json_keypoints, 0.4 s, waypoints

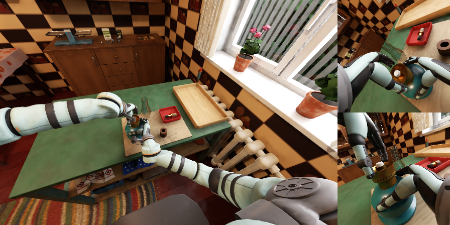R 538 -14 812, 69 61 -40, 69 -71 10, 81, tips 14 -14 102, 18 89 104, 3 90 105. L 541 -9 879, 0 0 -100, -87 50 0, 69, tips 13 2 105, 18 -79 106, 4 -80 106. Base. Camera 151 -38 1326, 62 -26 -74, -33 -94 5
{"right": {"points": [456.2, -87.4, 859.9, 503.6, 21.7, 807.0, 573.3, -50.2, 817.0], "thumb": [14.1, -13.8, 102.1], "index": [17.6, 89.3, 104.2], "middle": [3.4, 90.3, 104.9]}, "left": {"points": [541.4, -8.8, 999.0, 502.7, 13.3, 879.1, 579.5, -30.7, 878.9], "thumb": [13.2, 1.6, 104.7], "index": [17.7, -79.4, 105.7], "middle": [3.6, -79.8, 105.5]}, "base": [0.0, 0.0, 0.000]}

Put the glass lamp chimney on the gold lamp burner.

{"right": {"points": [458.8, -87.0, 855.4, 507.0, 20.0, 801.0, 573.8, -48.8, 810.2], "thumb": [0.6, 20.7, 105.1], "index": [17.5, 88.4, 104.3], "middle": [1.6, 56.4, 102.8]}, "left": {"points": [550.9, 0.6, 1033.4, 513.7, 4.3, 912.4, 587.3, -28.4, 915.6], "thumb": [13.2, -2.4, 104.7], "index": [17.7, -76.4, 105.7], "middle": [3.6, -74.9, 105.5]}, "base": [0.3, -0.5, 0.000]}
